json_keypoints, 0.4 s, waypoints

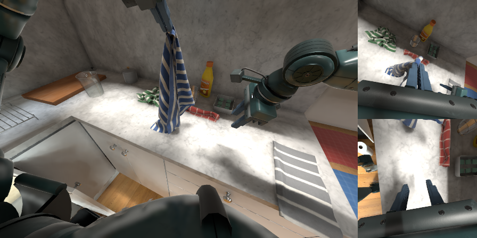R 435 -105 1099, 30 24 -92, 95 -5 29, 40. L 483 129 1334, 66 -15 -73, -5 -99 16, 4. Base. Head 12 42. Camera 111 18 1359, 73 15 -67, 21 -98 0
{"right": {"points": [399.0, -134.4, 1209.4, 406.2, -103.9, 1089.7, 463.3, -107.0, 1107.4]}, "left": {"points": [404.1, 147.5, 1422.1, 482.8, 117.2, 1335.9, 484.0, 140.6, 1332.1]}, "base": [0.0, 0.0, 0.000], "head": [0.209, 0.733]}

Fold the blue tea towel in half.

{"right": {"points": [388.8, -121.4, 1189.4, 401.6, -63.6, 1080.8, 457.8, -76.1, 1097.3]}, "left": {"points": [413.4, 163.4, 1433.7, 494.4, 132.3, 1349.9, 492.6, 155.5, 1343.1]}, "base": [0.0, -0.2, 0.000], "head": [0.211, 0.733]}
